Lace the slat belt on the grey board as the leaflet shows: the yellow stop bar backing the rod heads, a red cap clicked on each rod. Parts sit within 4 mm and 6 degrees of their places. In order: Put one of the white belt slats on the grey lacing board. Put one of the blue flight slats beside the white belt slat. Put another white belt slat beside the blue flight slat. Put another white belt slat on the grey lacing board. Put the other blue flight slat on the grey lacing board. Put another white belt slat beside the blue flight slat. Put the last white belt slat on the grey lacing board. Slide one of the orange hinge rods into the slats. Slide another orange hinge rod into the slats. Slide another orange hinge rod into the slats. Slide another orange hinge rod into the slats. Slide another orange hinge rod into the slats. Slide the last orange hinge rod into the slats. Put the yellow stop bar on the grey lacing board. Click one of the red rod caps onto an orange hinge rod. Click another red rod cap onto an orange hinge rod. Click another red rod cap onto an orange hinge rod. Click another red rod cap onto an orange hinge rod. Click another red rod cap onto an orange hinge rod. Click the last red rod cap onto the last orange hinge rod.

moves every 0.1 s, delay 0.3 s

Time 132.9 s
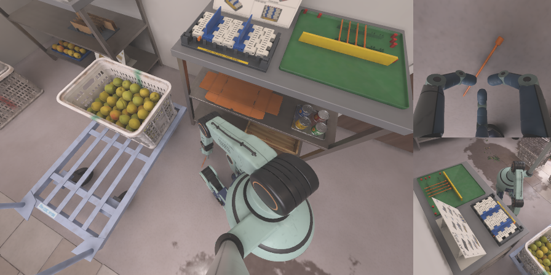C567 R500792337501600500592500462023t500481632i517510633m483510632e504643328 E466568

R502514500
R502512500
R501510500
R500508500
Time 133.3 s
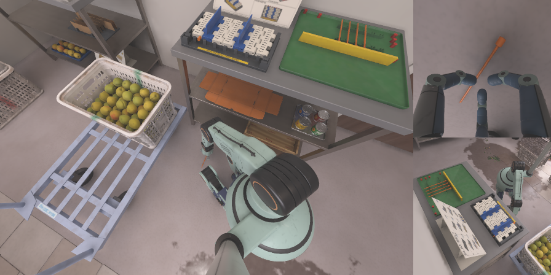C567 R501798337501600500592499462023t500481632i517510633m483510632e508650324 E466568

R500505499
R500502500
hold
hold
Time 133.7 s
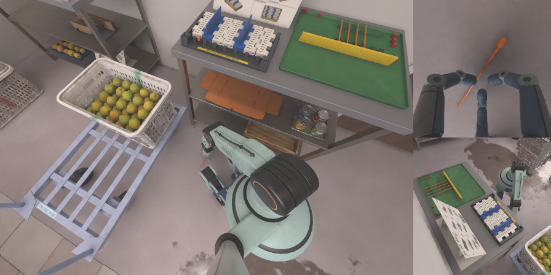C567 R501802337501600500592499462023t500481632i517510633m483510632e509654321 E466568

hold
R500506500500501500500
R500511500
R500511500
R500509500500500501500
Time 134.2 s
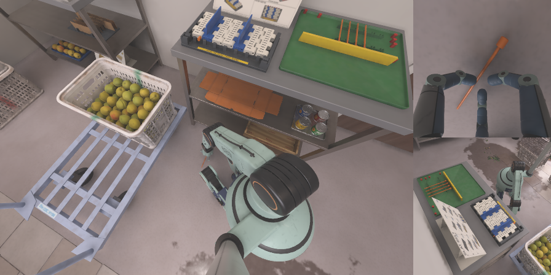C567 R501804337501600500592499461023t500481632i517510633m483510632e510656320 E466568

R500508500
R500506500
R500504500
hold
